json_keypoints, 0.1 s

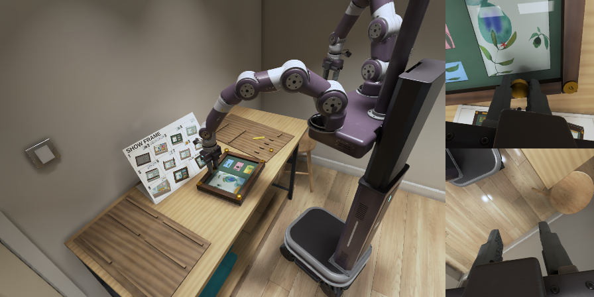R 314 -268 317, 1 0 -100, 98 -18 1, 50. L 421 503 91, 0 -1 -100, -4 100 -1, 24. Base. Camera -336 969 870, 65 -46 -60, -63 -77 -9
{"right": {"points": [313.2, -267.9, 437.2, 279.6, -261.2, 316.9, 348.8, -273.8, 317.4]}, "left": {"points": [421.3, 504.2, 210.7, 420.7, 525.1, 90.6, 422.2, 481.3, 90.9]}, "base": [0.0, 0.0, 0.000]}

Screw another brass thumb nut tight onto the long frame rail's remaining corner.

{"right": {"points": [313.3, -267.7, 437.1, 279.6, -261.1, 316.9, 348.9, -273.6, 317.4]}, "left": {"points": [417.2, 549.8, 210.4, 411.7, 567.0, 90.4, 422.9, 533.6, 90.3]}}
